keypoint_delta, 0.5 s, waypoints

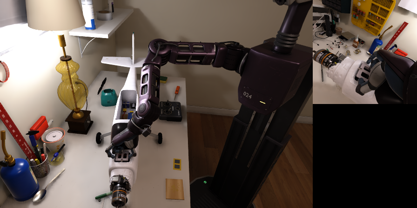R -98 590 487, 3 94 -34, -100 1 -5, 31, tips 13 9 91, 13 69 92, 5 37 62, -8 34 55, -18 33 50. Camera 842, 3 58 82, 100 -5 0

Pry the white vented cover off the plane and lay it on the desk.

R501503500484500499517499500t500505500i501497500m499500500r500500500l501500500
